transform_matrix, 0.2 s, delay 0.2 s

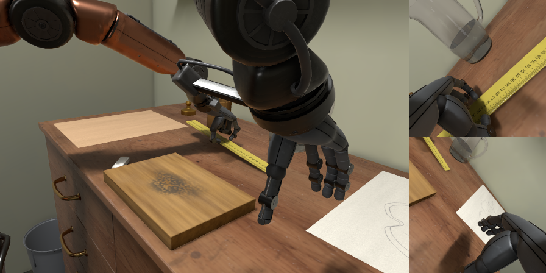R 495 -379 949, 0 0 -100, 100 10 0, 81, tips 12 -11 103, 18 90 104, 3 90 105, -11 90 102. L 711 26 843, 1 -5 -100, -100 -9 0, 19, tips 14 -17 91, 15 -60 92, 6 -37 54, -8 -36 48. Camera 258 -552 1112, 53 78 -33, 84 -55 4
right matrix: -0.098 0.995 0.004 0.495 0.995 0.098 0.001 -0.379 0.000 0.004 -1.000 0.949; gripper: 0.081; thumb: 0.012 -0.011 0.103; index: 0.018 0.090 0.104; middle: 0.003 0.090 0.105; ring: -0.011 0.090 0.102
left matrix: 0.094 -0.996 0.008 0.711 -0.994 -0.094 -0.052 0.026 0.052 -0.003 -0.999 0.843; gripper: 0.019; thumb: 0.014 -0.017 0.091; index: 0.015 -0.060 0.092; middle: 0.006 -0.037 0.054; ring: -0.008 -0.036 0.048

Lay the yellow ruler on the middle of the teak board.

left matrix: 0.094 -0.996 0.008 0.710 -0.994 -0.094 -0.051 0.026 0.052 -0.003 -0.999 0.851; gripper: 0.004; thumb: 0.013 -0.020 0.089; index: 0.015 -0.055 0.090; middle: 0.005 -0.037 0.053; ring: -0.008 -0.037 0.047
